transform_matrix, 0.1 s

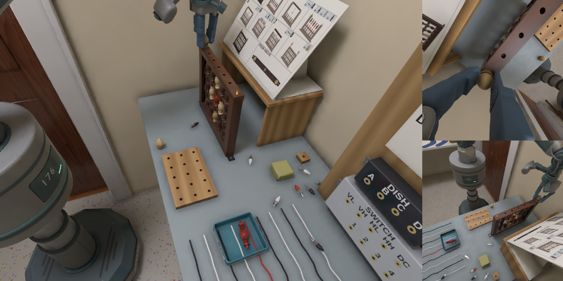R 618 402 291, 0 -1 -100, -77 -64 1, 26. Camera 591 -421 690, 6 67 -74, 100 -5 4
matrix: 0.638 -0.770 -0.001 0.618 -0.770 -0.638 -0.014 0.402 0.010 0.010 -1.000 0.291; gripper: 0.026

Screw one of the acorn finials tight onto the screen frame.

matrix: 0.227 -0.974 -0.003 0.615 -0.974 -0.227 -0.006 0.409 0.005 0.004 -1.000 0.292; gripper: 0.000
